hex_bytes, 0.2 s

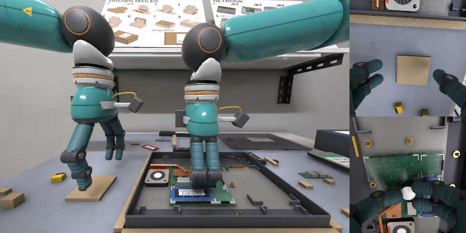R 47 150 212, 0 100 1, 0 1 -100, 10, tips 0 -15 130, 12 13 130, -12 13 130. L -143 124 215, 0 100 0, 1 0 -100, 72, tips 0 45 145, 12 -44 146, -12 -43 146. Base. Head 0 8. Camera 978, 0 14 99, 100 0 0

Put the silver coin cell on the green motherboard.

80380A813800800800F0C8008008008008008008008008008008008008008008006DE800800800800800800800800800800800800800800
